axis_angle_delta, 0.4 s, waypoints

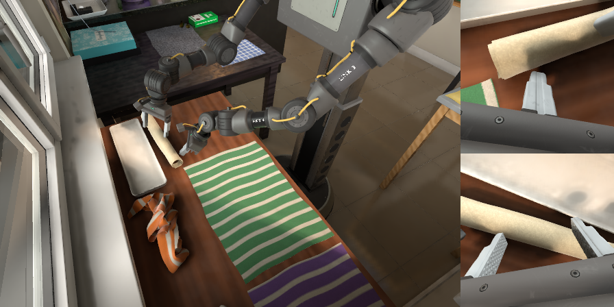R 668 -213 879, 29 4 -96, 53 -84 12, 92. L 610 -87 825, 53 -30 -79, -50 -87 0, 0. Camera 783 602 1606, -32 -57 -76, -86 51 -1

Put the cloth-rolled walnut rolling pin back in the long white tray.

right position: -0.7 0.0 0.1; rotation: -0.25 0.08 0.97 17.7; gripper: 8.6
left position: 0.0 0.0 0.0; gripper: 0.0
